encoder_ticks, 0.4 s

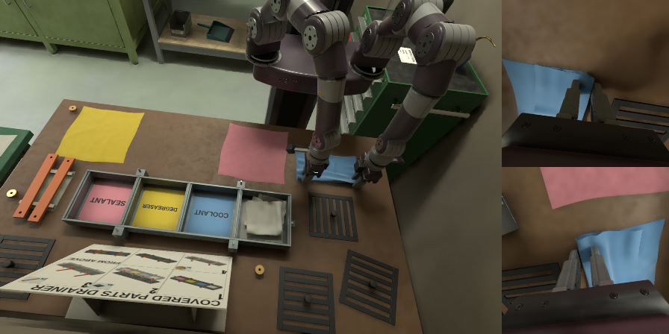R joints -31 39 42 76 0 23 -59, 407 21 24, 1 0 -100, -100 0 -1, 20. L joints 4 38 34 98 1 10 -94, 403 211 24, 0 0 -100, 100 0 0, 22. Torso joints 802. Base. Camera 890 -208 812, -53 2 -85, -9 99 8
1693,2487,2524,2912,2047,2311,1380,20,2090,2475,2438,3159,2057,2166,973,22,802,0,0,2048

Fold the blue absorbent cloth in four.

1706,2513,2502,2881,2047,2338,1366,23,2087,2496,2418,3126,2058,2201,976,25,802,0,0,2048
